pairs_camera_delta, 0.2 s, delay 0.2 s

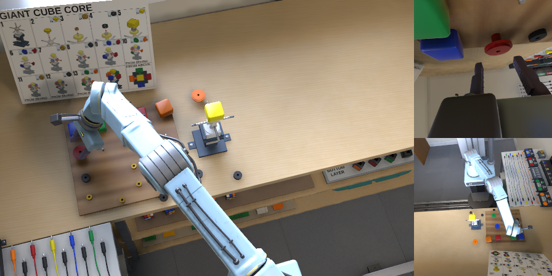R -382 6 1362, -57 58 58, 50 81 -31, 49. Base. Camera 1336, 6 -40 -92

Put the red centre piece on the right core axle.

position x=+0 y=+14 z=+20 | base forward=+0 left=+0 turn_left=+0.0
